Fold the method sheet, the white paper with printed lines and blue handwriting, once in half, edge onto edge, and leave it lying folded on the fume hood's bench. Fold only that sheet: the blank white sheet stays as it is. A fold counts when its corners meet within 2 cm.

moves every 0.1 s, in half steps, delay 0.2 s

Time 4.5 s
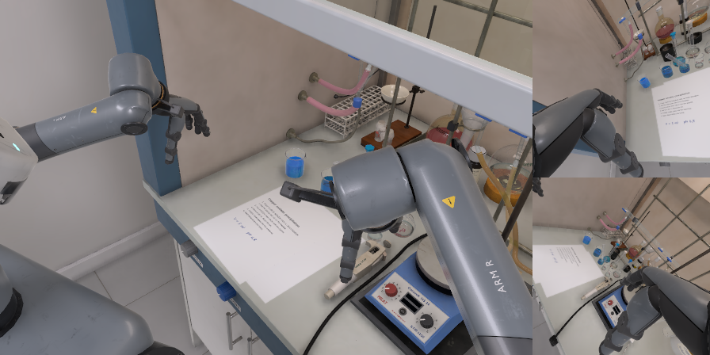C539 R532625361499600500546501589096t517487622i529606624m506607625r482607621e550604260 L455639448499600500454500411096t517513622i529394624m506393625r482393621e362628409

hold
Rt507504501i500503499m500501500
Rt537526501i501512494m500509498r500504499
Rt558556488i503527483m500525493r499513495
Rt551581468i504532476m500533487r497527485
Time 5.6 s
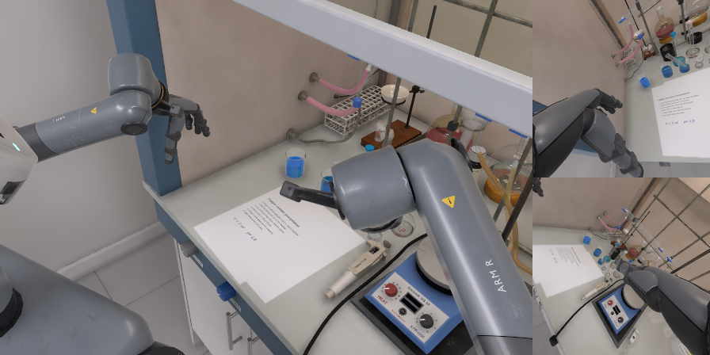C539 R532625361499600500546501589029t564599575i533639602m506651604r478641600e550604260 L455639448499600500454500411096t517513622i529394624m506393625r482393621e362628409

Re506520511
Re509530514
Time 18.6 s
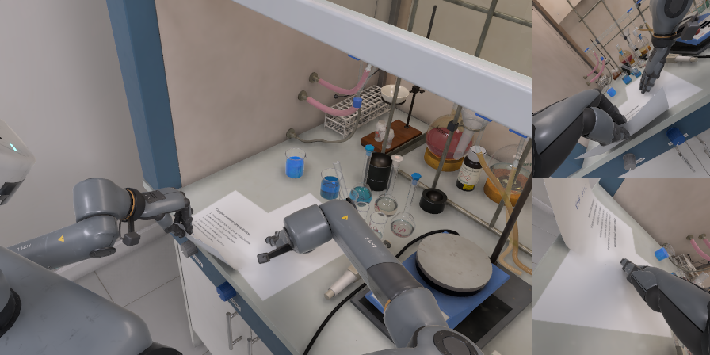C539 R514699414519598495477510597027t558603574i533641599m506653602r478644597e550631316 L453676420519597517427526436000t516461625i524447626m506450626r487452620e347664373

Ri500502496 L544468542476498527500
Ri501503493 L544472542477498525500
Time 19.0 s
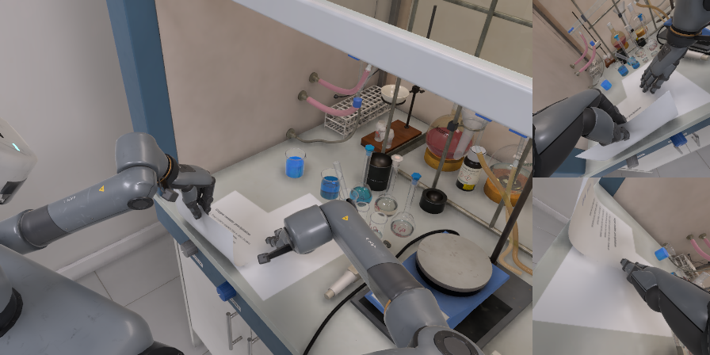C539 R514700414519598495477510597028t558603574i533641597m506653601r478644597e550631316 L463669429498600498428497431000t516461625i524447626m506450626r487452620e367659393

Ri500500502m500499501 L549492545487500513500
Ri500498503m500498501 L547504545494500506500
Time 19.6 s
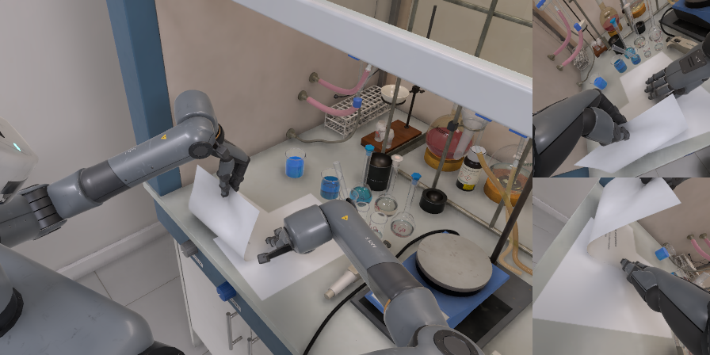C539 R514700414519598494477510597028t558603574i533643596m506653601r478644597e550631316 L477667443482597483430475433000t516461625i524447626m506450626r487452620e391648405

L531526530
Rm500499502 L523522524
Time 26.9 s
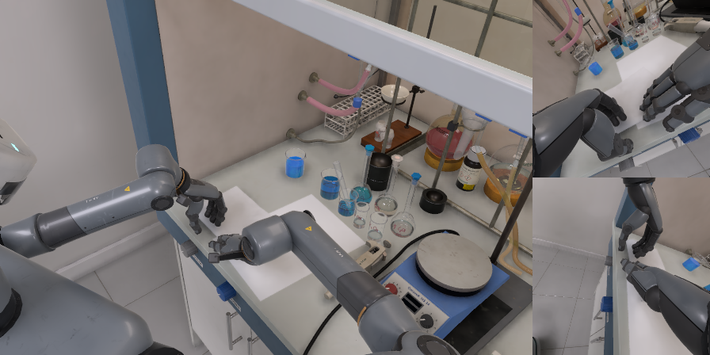C539 R479699406484598488478508597028t558603574i533642596m506653601r478644597e546637318 L463692439498599489427491432034t517479623i526428625m506428625r485428621e367662390

L502512499
hold
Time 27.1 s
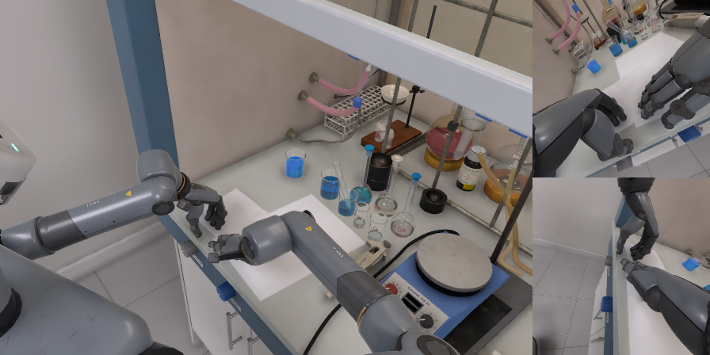C539 R479699406484598488478508597028t558603574i533642596m506653601r478644598e546637318 L462694439498599489427491432034t517479623i526428625m506428625r485428621e367662389

hold
Rr500500499 L500504500
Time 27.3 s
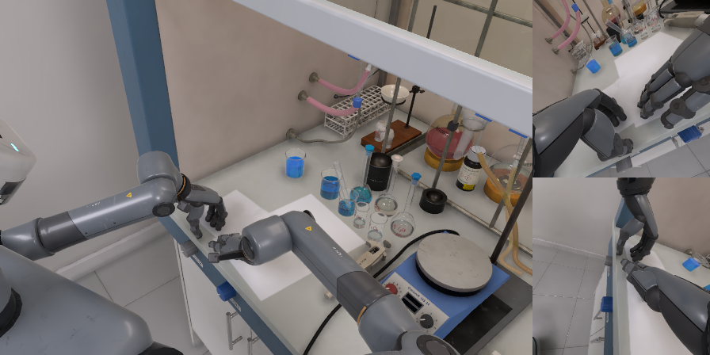C539 R479699406484598488478508597028t558603574i533642596m506653601r478644598e546637318 L463695439498599489427491432034t517479623i526428625m506429624r485428621e367663389

R501504497r500500499 L500502500
R501496497 L500494500
R500486500 L500480500m500498501
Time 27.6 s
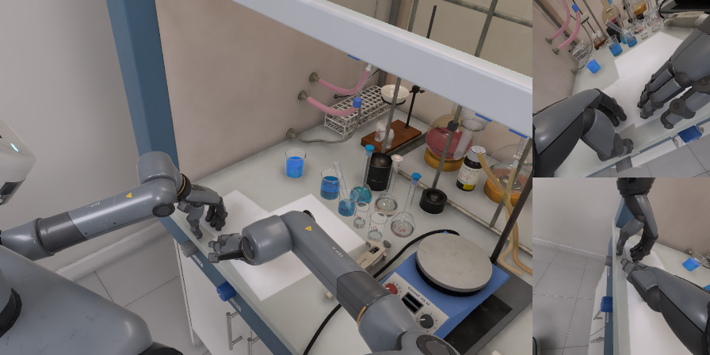C539 R479699406484598488478508597028t558603574i533642596m506653601r478644597e546637318 L463695439499599489427492432034t517479623i526428625m506429624r485428621e367663389

R500474500 L500464500m500499500
R503468497m500499501 L497458499t500504500i500496500m500496500r500496500
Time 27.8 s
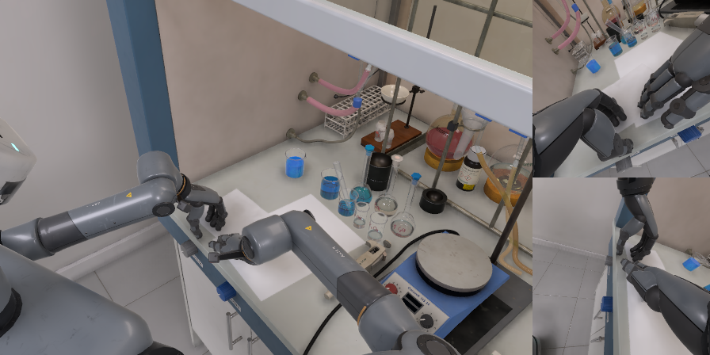C539 R479698406484598487477509597027t558603574i533642596m506652602r478644597e546637318 L463694439498599489427491432034t517479623i526428625m506428624r485428621e367663389

R511470490500504500500m500503497 L489460499502498499500t500510500i501490500m500491499r499490500
R521470482500506500500m500504496 L481458500504498501500t500515500i501486500m500486500r499486500e481486506
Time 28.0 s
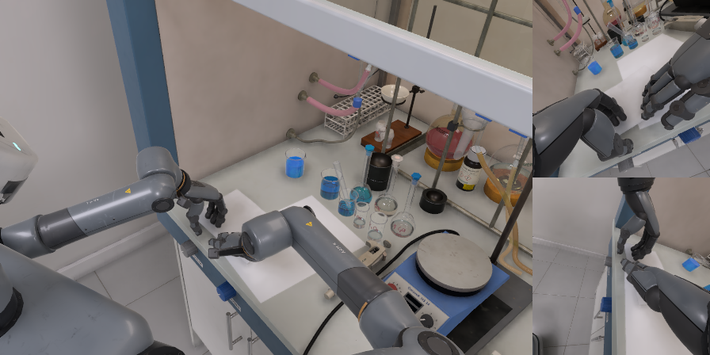C539 R479697406484598486477510597026t558603574i533642596m506649605r478644597e547636319 L463692439498599489427491432034t517479623i526428625m506427625r485428621e367662390

R536460471500510500500 L468444500508498499500t500514500i501486500m500486500r499486500e470482506
R550450466500516500500 L460426499510496499500
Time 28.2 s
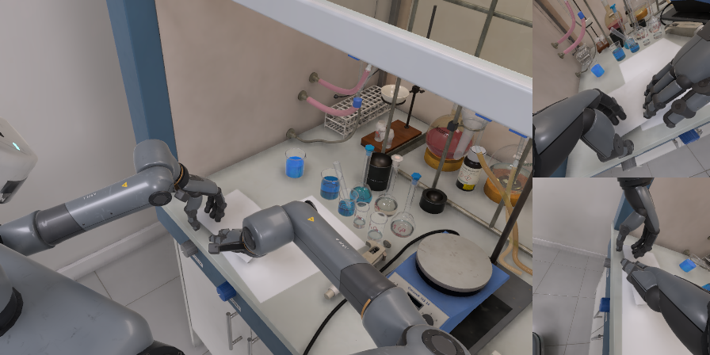C539 R480693405484598486479510597026t558603574i533642596m506649605r478644597e548634318 L462687439499599489428492431042t517482623i526424625m506424625r485424621e366661391

R559440467500522500500m500501499 L454420497510494499500
R561434473498524501500 L457424498508496499500
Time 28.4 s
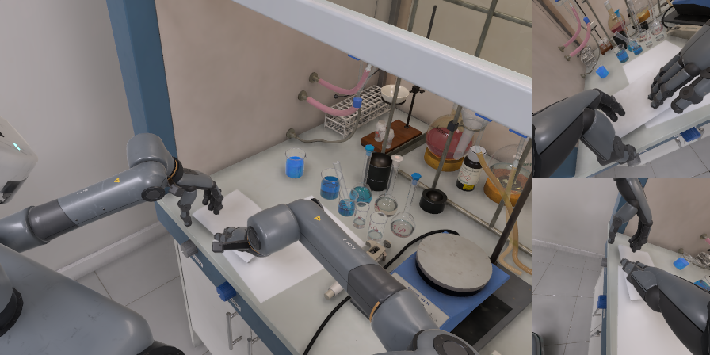C539 R484689402484598487482510598027t558603574i533642596m506652602r478644597e550632314 L459681440499600492428494431061t517492623i527414625m506414625r484414621e363659392

R560434484498524501500 L466442499506496500500
R554440492500522500500 L479464501504498501500
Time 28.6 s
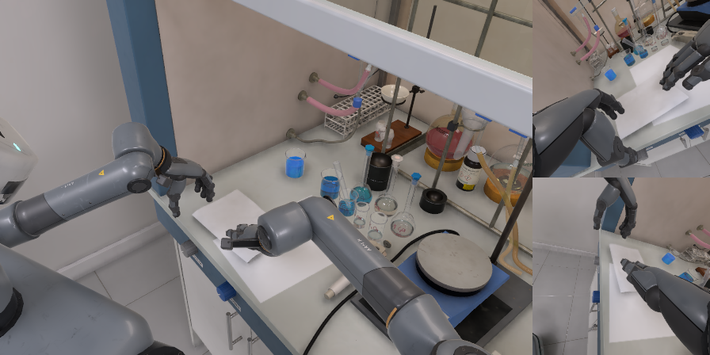C539 R490683399483598489490510599028t558603574i533642596m506653602r478644597e553627308 L454672439500600496430497429069t517496623i527410625m506410625r484410621e360657392

R541456497500518500500 L490484501
R525472498498512501500
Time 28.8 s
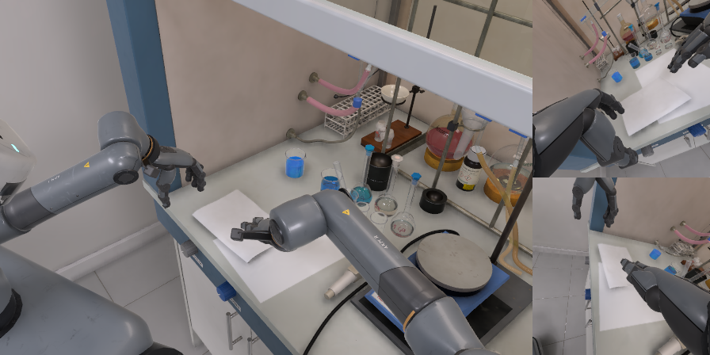C539 R497675397482598490499510599028t558603574i533642596m506653601r478644597e555622303 L450665439500600499431499428070t516496623i527410625m506410625r484410621e357655392

R512488498 L500500500
hold
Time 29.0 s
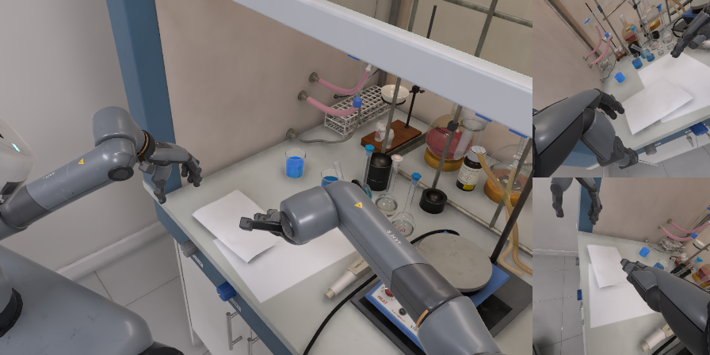C539 R501671396481598491505510599028t558603574i533642596m506653601r478644597e556618300 L449663439500600500431500428070t516496623i527410625m506410625r484410621e356654392

R500500500
hold
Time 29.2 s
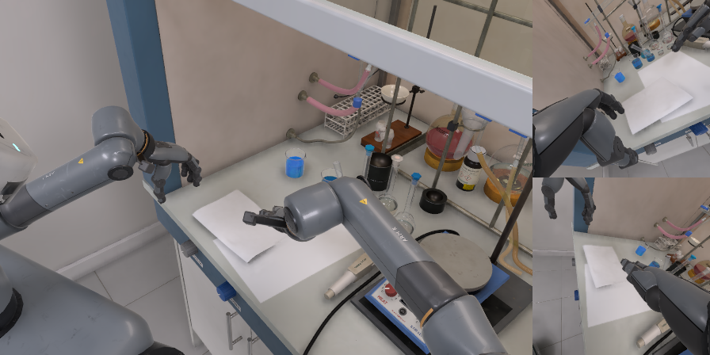C539 R503669396480598491509511599028t558603574i533642596m506653601r478644597e556617299 L449663439500600500431500428070t516496623i527410625m506410625r484410621e356654392

hold
hold
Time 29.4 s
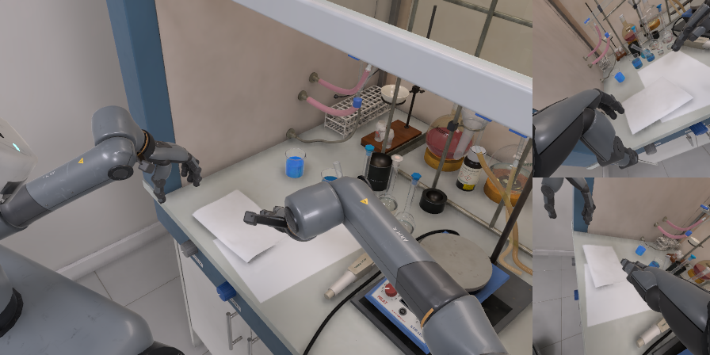C539 R503669396480598491508511599028t558603574i533642596m506653601r478644597e556617299 L449663439500600500431500428070t516496623i527410625m506410625r484410621e356654392

hold
hold
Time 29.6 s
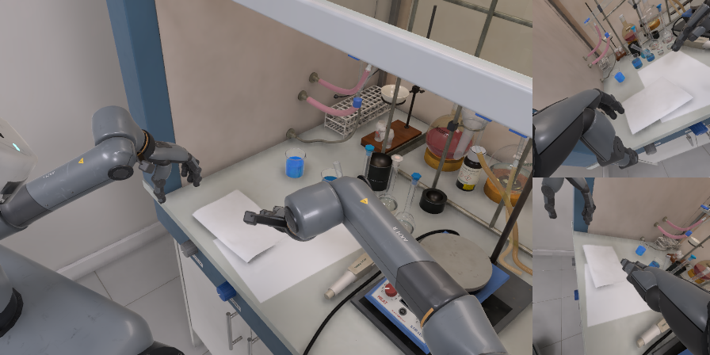C539 R503669396481598491508511599028t558603574i533642596m506653601r478644597e556617299 L449663439500600500431500428070t516496623i527410625m506410625r484410621e356654392

hold
hold
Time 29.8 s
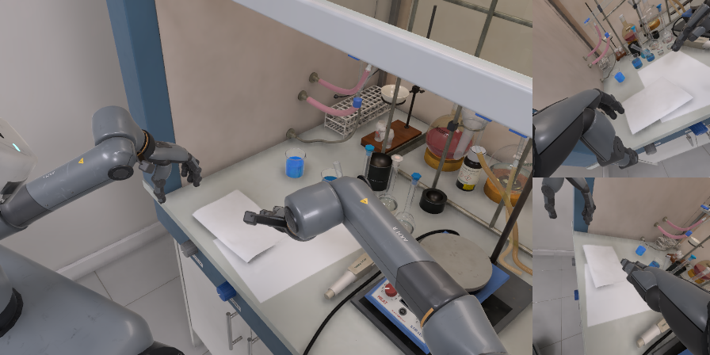C539 R503669396481598491508511599028t558603574i533642596m506653601r478644597e556617299 L449663439500600500431500428070t516496623i527410625m506410625r484410621e356654392

hold
hold
